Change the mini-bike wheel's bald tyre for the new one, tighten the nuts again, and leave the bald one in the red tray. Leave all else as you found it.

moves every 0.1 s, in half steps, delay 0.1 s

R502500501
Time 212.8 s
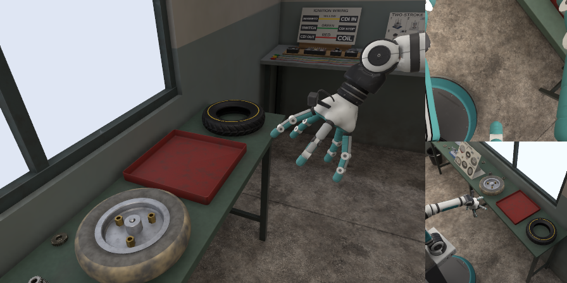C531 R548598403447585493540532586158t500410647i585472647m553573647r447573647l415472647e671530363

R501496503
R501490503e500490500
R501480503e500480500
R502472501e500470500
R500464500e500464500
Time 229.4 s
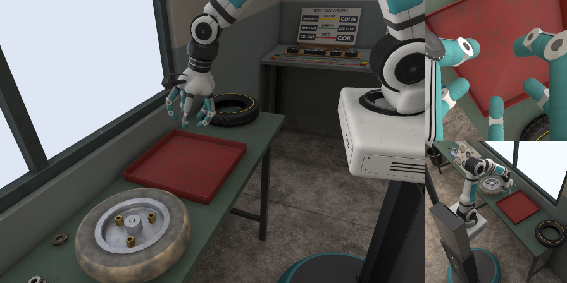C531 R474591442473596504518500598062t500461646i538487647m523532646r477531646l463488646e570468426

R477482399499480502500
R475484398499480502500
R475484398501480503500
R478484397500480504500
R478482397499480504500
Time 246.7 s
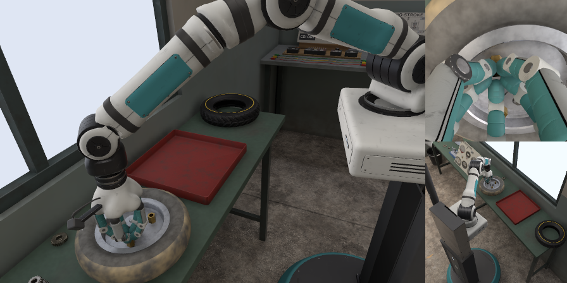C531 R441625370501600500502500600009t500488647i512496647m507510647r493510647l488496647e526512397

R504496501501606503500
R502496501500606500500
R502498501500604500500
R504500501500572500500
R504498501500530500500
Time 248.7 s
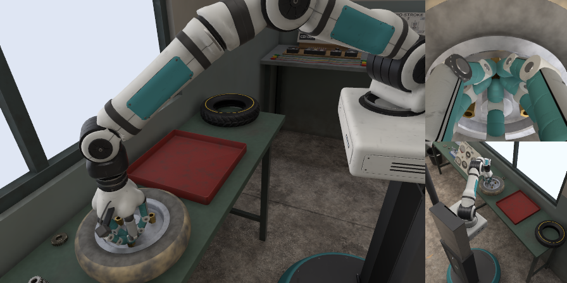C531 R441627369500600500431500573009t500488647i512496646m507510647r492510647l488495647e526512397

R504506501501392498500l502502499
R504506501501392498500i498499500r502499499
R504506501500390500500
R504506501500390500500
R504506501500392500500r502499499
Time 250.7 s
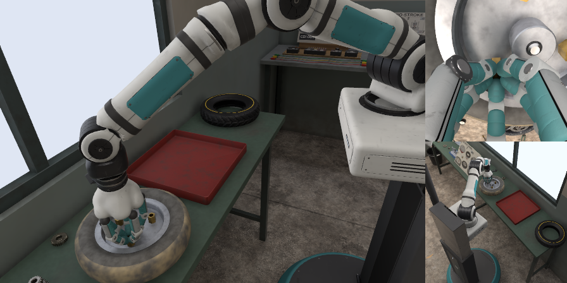C531 R441626369499600501600501499009t500488647i512497647m507510647r493510647l489497647e526512396

R504488501498516499500r500499499
R504490501500568500500i498500499m499499499l501500499
R504494501500598500500i500501500l501500500
R502496501500606500500m500501501l500500501
R501496503500608500500
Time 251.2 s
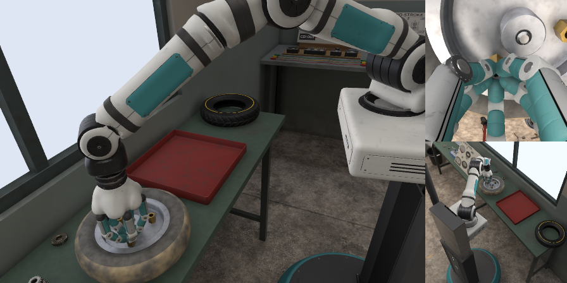C531 R442625369500600500591500458008t500488647i512496647m507510646r492510647l488496647e526511397

R503498503500608500500l501500500
R504498501500608500500l501500499
R502498501502608501500
R502498501502608501500
R502498501500606500500
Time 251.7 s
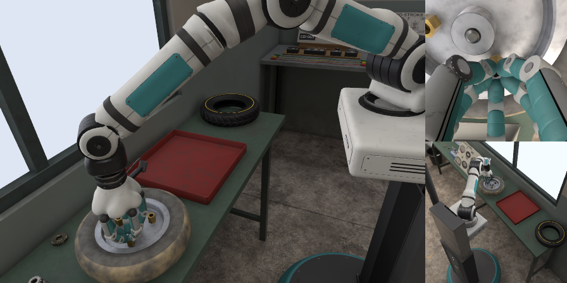C531 R441625369500600501513501401009t500488647i512496647m507511647r492510647l488496647e526511397

R502496501500606500500
R503496503500608500500
R504498501500608500500
R504498501500608500500
R502498501500606500500
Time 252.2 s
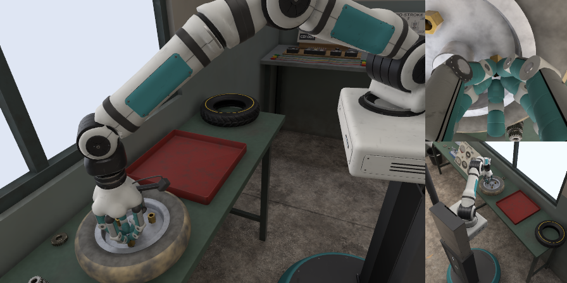C531 R442625369501600500424501435009t500488647i512496647m507511647r492510647l488496647e526512397

R502498501499606502500
R501498503499608502500
R504496501500608500500
R504496501500608500500
R502498501500606500500
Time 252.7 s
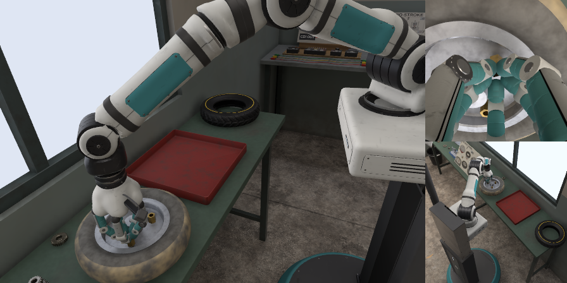C531 R442625369500600500404500528009t500488647i512496647m507511647r492510647l488496647e526511397

R502498501500606500500
R503498503500608500500
R503498503500608500500
R502498501500608500500
R502498501500608500500
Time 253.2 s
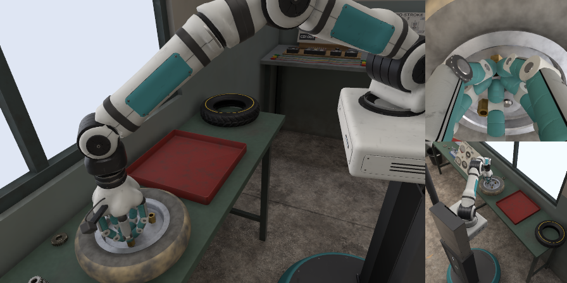C531 R441625370501600500471501596009t500488647i512496647m507511647r492510647l488496647e526511397

R504496501501606503500
R504496501501606503500
R502498501500608500500
R502500501500608500500
R504498501500594500500
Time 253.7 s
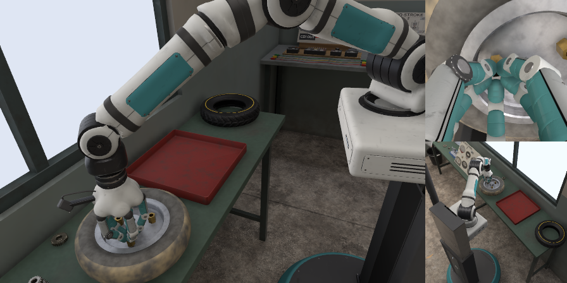C531 R441625369500600500564500577009t500488647i512496647m507511647r492510647l488496647e526511397

R504496501500554500500
R503496503500518500500
R502498501
R502498501
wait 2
R504504501
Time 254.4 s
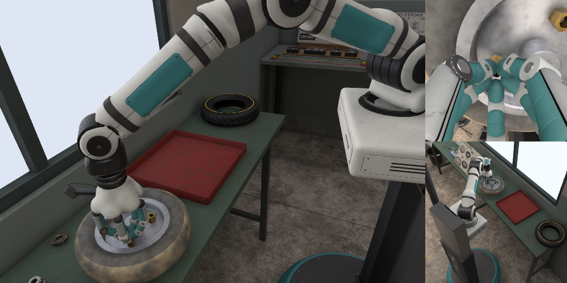C531 R441625369500600500586500551009t500488647i512496647m507511647r492510647l488496647e526511397

R502514501
R502514501500468500500
R502506501500426500500
R502506501500400500500m500498499r501500500
R502506501500392500500
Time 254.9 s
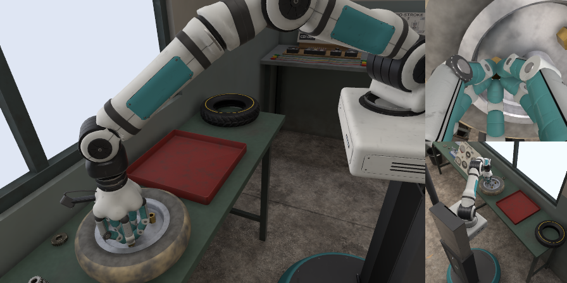C531 R441626369500600500564500577009t500488647i512497646m507511647r492510647l488496647e526512396

R504506501498390499500t500500499i499499500r502500500
R504506501498390499500l502501499
R504506501500392500500
R502506501500392500500m500498499
R502506501498390499500t500501500r503500500
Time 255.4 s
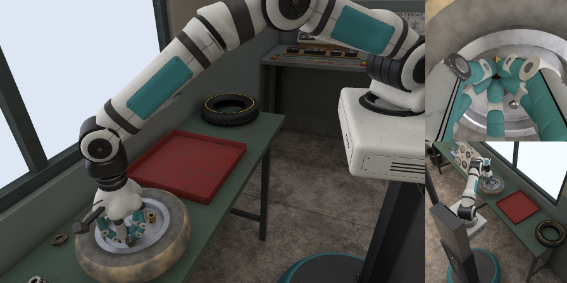C531 R441626369500600500471500596009t500488646i512496647m507511647r492510647l488496647e526512396

R502506501498390499500m500497499
R504506501500392500500
R504506501500392500500m500498500l502502499
R504506501498392499500t500501500
R504506501498390499500r503501500
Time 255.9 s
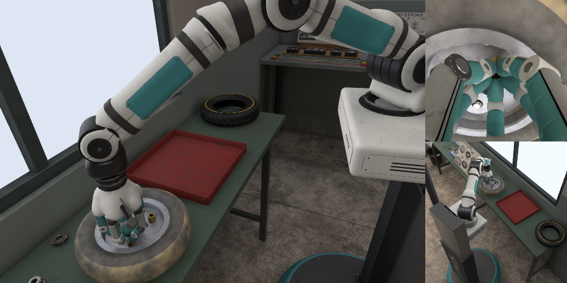C531 R441626370500600500404500527008t500487647i512496647m507510647r492509647l488495647e526513396

R504508501500390500500l503502499
R504508500500392500500l503503499
R504508500500392500500i498501500
R504508501501390498500
R504508501501390498500
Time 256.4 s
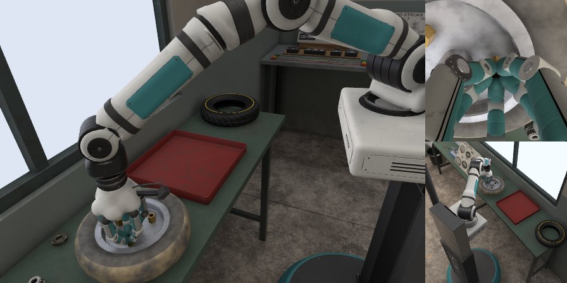C531 R441626369500600500424500434008t500487647i512496647m508509647r493510647l489496647e526512397

R504508501500392500500i498501499
R504508501500392500500m499499499
R504508501500390500500t500502499l502503498
R504508501500390500500
R504508501500392500500i497501498m498498499
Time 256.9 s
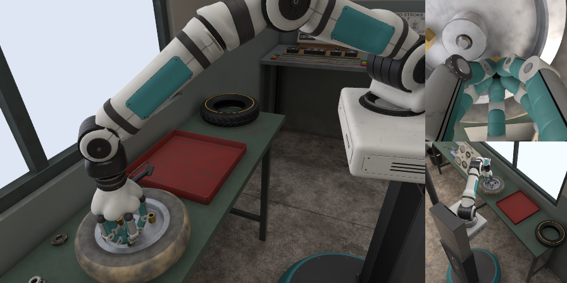C531 R441626369500600500514500401009t500488647i512496647m508510647r494510647l489496647e526513396

R504508501500392500500
R504508501500390500500
R504508501500390500500r501500500
R503508503500392500500r501500499
R503508503500392500500
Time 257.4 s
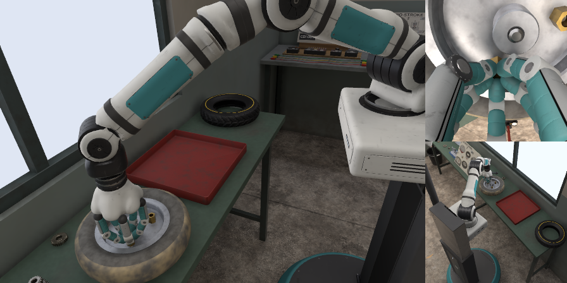C531 R441626369500600500591500458008t500489646i512497647m508510647r493510647l489497646e526512396

R503504503500408500500i497500499l502501499
R504494501500448500500t500500499m498497498r501499499
R504488501500498500500t500500499i497499499
R504488501499554502500t500499500i499500500m499497499r500499500l501500500
R503492503499592502500i500499500m500499500l500499500
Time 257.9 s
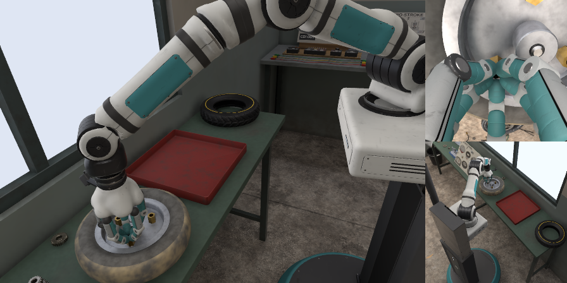C531 R441625369500600500600500499008t500488646i511496646m507510646r493511646l489497646e526512396

R504496501500606500500i501500500
R502498501500606500500
R502498501500606500500m500500499
R504498501500608500500i499500500m500500499
R504498501500608500500m499500500
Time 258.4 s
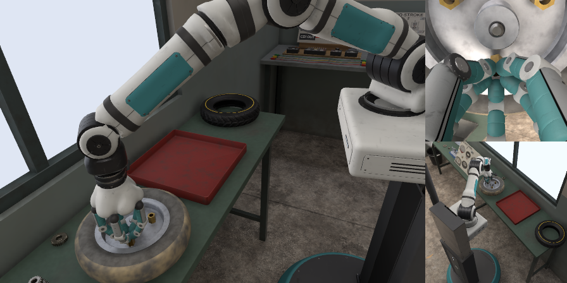C531 R441625369500600500556500417009t500487646i512496647m507510647r493510647l488496647e526511397

R502498501500608500500
R501498503500608500500
R501498503500606500500m500499500
R504496501500606500500
R504496501500608500500
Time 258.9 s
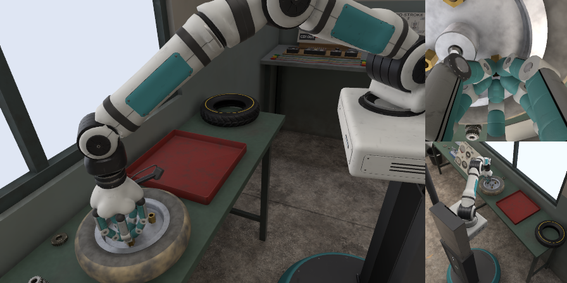C531 R441625369500600500461500408009t500487646i512496647m507510647r493510647l488496647e526511397

R502498501500608500500
R502498501500608500500
R502498501500606500500
R504496501500606500500
R503498503500608500500
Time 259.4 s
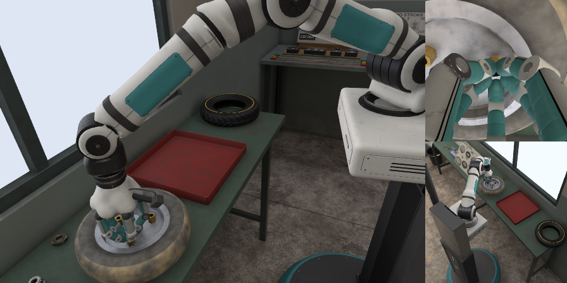C531 R441625369500600500402500482009t500487646i512496647m508510647r493510647l488496647e526511397

R501498503500608500500
R502498501500608500500
R504498501500608500500
R504496501499606502500
R502496501499606502500
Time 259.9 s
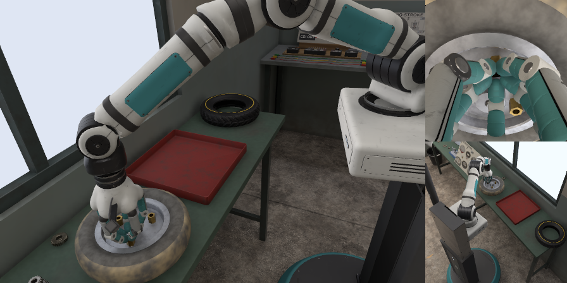C531 R442625369501600500432501573009t500487646i512496647m508510647r493510647l488496647e526512397

R502498501500608500500
R504500501500608500500
R503498503500606500500
R502496501500606500500
R502498501500608500500
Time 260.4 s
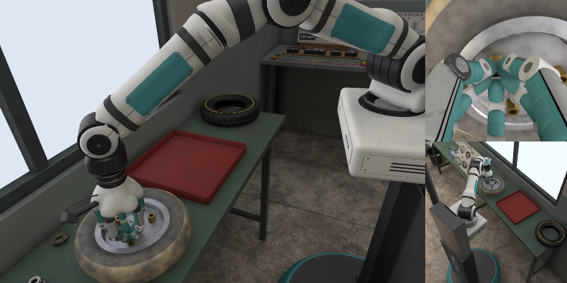C531 R441625369500600499523501597009t500487646i512496647m508510647r493510647l488496647e526511397

R504498501502608501500
R504498501502602501500
R502496501500568500500
hold
hold
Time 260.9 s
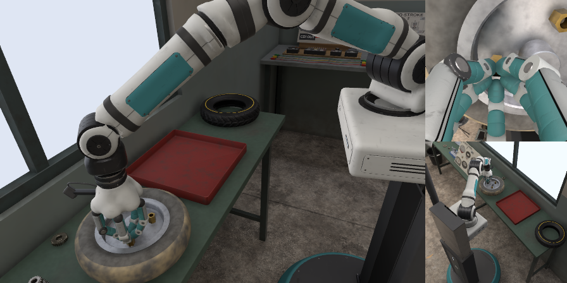C531 R441625369500600500586500551009t500487646i512496647m508510647r493510647l488496647e526511397

R504498501
hold
R504506501
R502514501500496500500
R502512501500462500500
R504508501500420500500
R504508501500396500500
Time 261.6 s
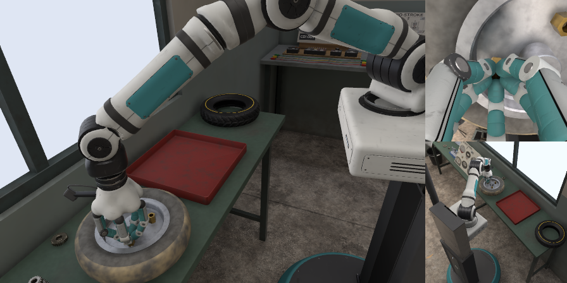C531 R441626369500600500580500560009t500487646i511496646m507510647r492510647l488496647e526512396

R504506501500392500500
R504506501498392499500
R504506501498390499500r501499499
R504508501500390500500
R504508501501390498500r502499499l502501499
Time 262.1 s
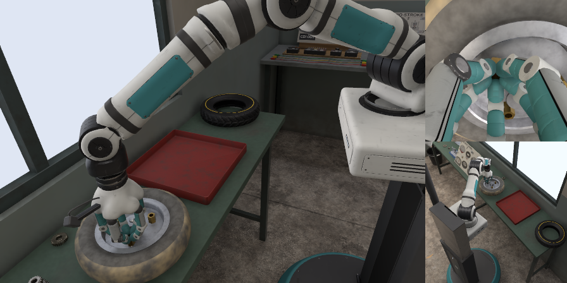C531 R441626369499600500496500600009t500487646i511496646m506510647r492510647l488496647e526512397

R504506501501392498500t500501500
R504508501501392498500m502499499
R504508501500390500500i501500500
R504508501498390499500i501500501
R504506501500392500500i501499501m500499500r503499499
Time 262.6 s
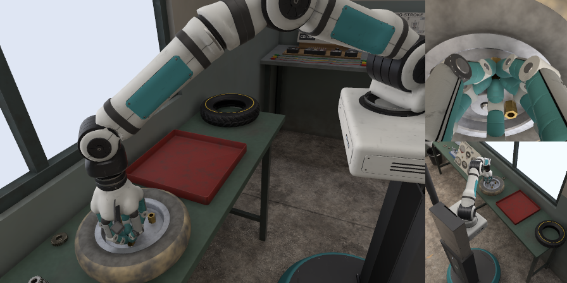C531 R441626369500600500414500551009t500488647i511497646m507510646r492510647l488496647e526512396

R504506501500392500500
R504508501501390498500l503502499
R504508501501390498500t500501500l503502500
R504508501500392500500
R504508501500392500500l502503499
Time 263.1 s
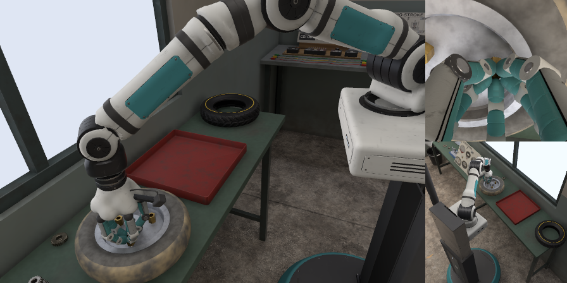C531 R441626369500600500410500456009t500487647i512496646m508510647r493510646l488495647e526513396

R504508501500390500500i500499501r502499500l502503499
R504508501500390500500
R504508501500392500500
R504508501500392500500
R504508501500390500500t500502499l502502498
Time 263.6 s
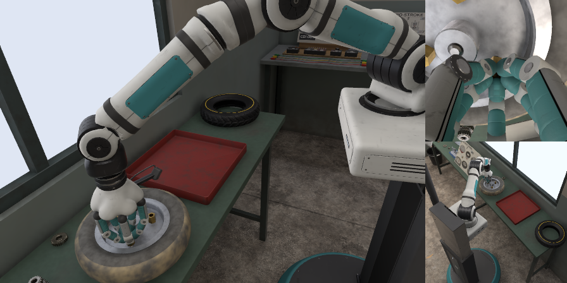C531 R441626369500600500488500401009t500488647i512496647m508510647r494510647l489496647e526512396

R503510503500390500500r501499499
R503510503500392500500t500501499
R504508501500392500500m499499500r500499499l501502499
R504508501500390500500i499498501l501500500
R504508501500390500500t500500501l500499500
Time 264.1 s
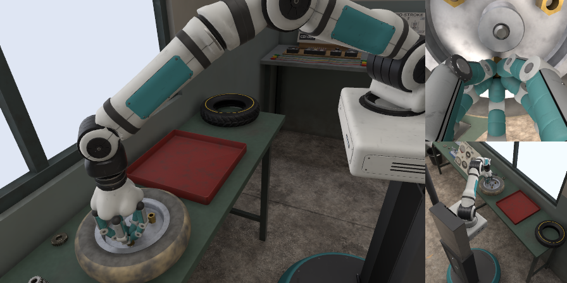C531 R441626369500600501576500436009t500488646i512497647m508511647r494510647l489497646e526512396

R504508501500392500500t500500501m498499499r500498499
R504504501498416499500m499498499
R504494501498456499500t500500499i499497500m499498499
R504488501r501499500
Rm500499499
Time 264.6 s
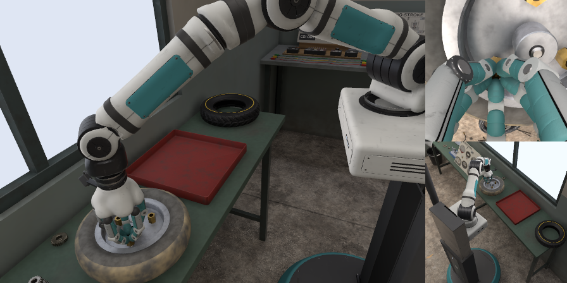C531 R441625370500600500600500508009t500488647i511496647m507510647r493510646l488496647e526512396

Ri500500499r501500500
Rt500501500i500501500r500500499
Rm499500500r500500499
R501498503499522502500t500497500i503500500m502503500r498503500l497499500
R501498503499558502500t500494500i506499499m503505500r496505500l494499500
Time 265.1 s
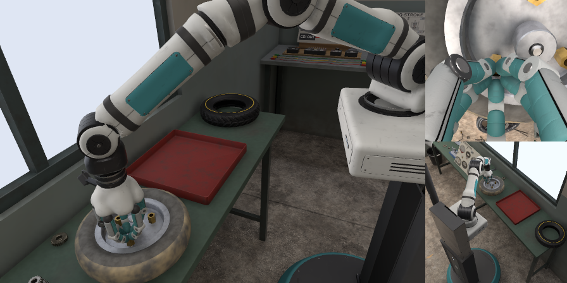C531 R442624369500600500600500507009t500487647i512496647m508510647r493510646l488496647e526511397

R502500501500584500500l495499500
R504500501500594500500t500497500
R504500501500594500500
R502498501500594500500
R501502503500574500500
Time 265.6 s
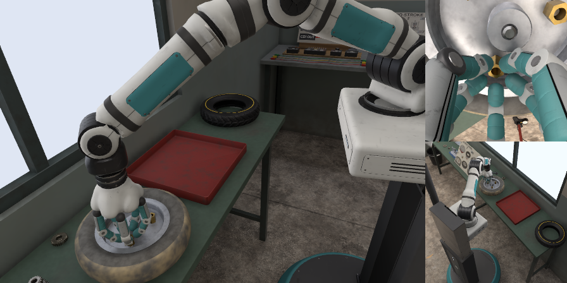C531 R442625370500600500576500435021t500482647i518495646m511515647r489515646l483495647e526511397

R501508503500536500500
R504510501
R504510501500500500500
R502506501
R502506501
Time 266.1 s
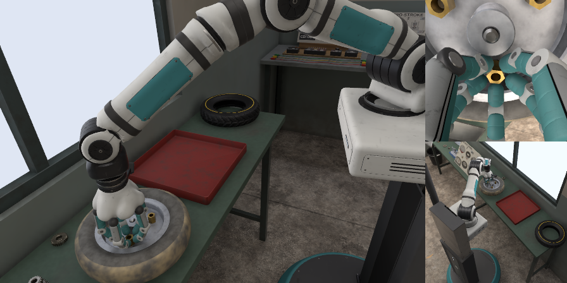C531 R442627370500600500557500418020t500482647i518495646m511515647r489514646l483495647e526512396

hold
Rr499502502
hold
Rr498503502
Rr498504502
Rt500504500i497501500m498497500r501499501l504501500
Rt500505500i496501500m497496500r502498501l505502500
Rt500506500i495501500m497496500r499501501l506502500
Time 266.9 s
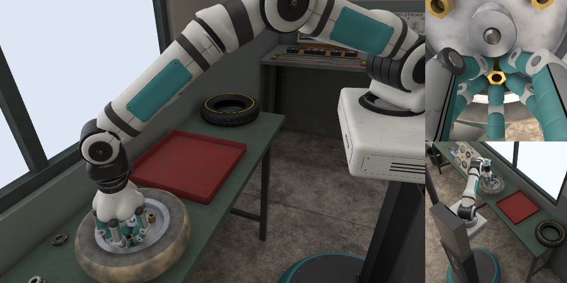C531 R441628370500600500557500418018t500482647i518495646m511515647r491513646l483495647e525513396

Rt500502498i497500498m498498498r501499499l503501498
Rt500506496i492502495m495493495r505494496l508502495
R504502501t500509494i487504492m492488491r508489492l513504491
Ri488504493l512504493
Rt500507496i490504495m495491495r506493495l509503495
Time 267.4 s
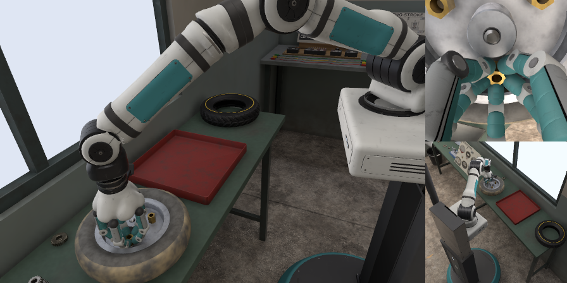C531 R441628369500600500557500418013t500485646i515495646m509513646r492511646l487496646e525513396

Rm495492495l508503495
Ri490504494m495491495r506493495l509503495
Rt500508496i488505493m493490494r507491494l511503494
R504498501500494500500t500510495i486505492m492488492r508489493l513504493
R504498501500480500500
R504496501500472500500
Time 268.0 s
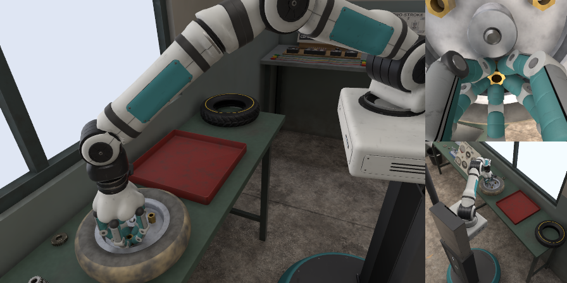C531 R441628369500600500560500420013t500486646i515495646m508512646r492511645l487496646e525513396

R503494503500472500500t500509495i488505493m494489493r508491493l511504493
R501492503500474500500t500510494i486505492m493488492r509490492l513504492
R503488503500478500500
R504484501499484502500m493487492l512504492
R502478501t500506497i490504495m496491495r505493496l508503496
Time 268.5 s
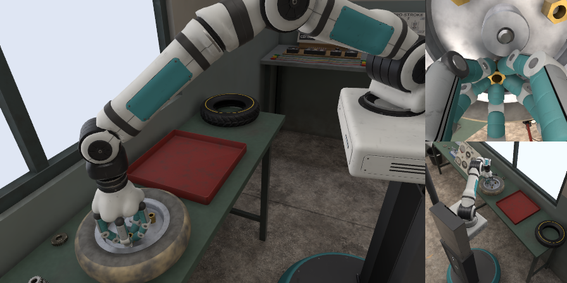C531 R442627370500600500577500436012t500486646i515495646m509512646r492511645l487496646e526513396

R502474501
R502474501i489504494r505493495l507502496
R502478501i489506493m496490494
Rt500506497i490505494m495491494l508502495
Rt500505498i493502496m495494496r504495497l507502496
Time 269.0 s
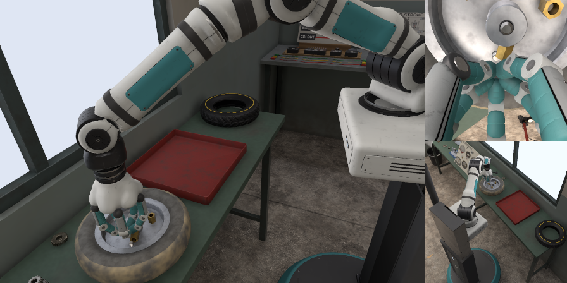C531 R441621370499600500578500438005t500489645i511496644m507508644r494508643l491497644e527509397

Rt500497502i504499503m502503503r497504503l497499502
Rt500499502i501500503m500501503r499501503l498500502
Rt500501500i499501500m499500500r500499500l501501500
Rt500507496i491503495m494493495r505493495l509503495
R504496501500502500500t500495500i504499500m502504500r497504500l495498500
